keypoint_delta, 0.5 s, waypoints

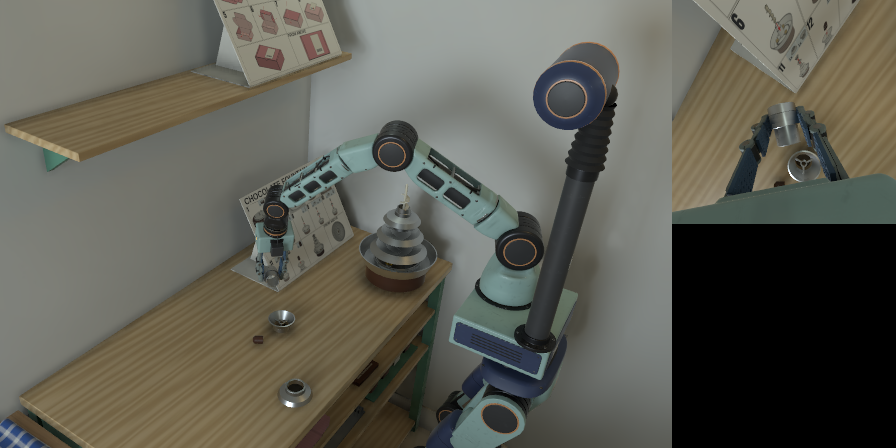R -122 1012 1465, -8 96 27, 97 0 26, 44. Base. Camera 1897, 3 50 87, 100 -6 0

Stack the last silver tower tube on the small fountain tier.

R573417572554509403502508447 B500500500
